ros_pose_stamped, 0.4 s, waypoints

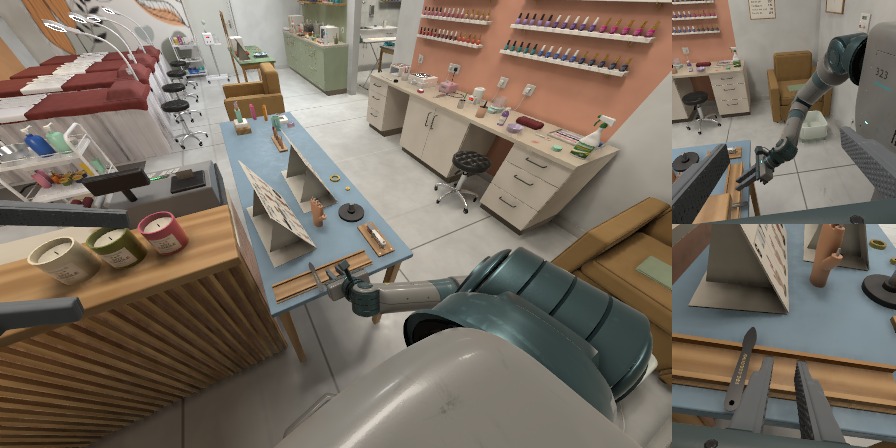R 479 -308 71, 77 -16 -62, -20 -98 0, 25. L 399 76 576, -31 -88 -35, -95 29 10, 128. Base. Camera 118 -49 780, 55 -42 -72, -60 -80 0
right_pose: {position: {x: 0.4785, y: -0.3083, z: 0.0714}, orientation: {x: 0.895, y: -0.091, z: 0.435, w: 0.045}}
right_gripper: {position: 0.0253}
left_pose: {position: {x: 0.3987, y: 0.0765, z: 0.5756}, orientation: {x: 0.511, y: -0.644, z: 0.306, w: 0.481}}
left_gripper: {position: 0.1280}
base: {forward: 0.0000, left: 0.0000, turn_left: 0.000}

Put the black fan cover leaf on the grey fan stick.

right_pose: {position: {x: 0.4751, y: -0.2495, z: 0.0575}, orientation: {x: 0.894, y: -0.091, z: 0.436, w: 0.044}}
left_pose: {position: {x: 0.3987, y: 0.0774, z: 0.5756}, orientation: {x: 0.510, y: -0.644, z: 0.306, w: 0.481}}
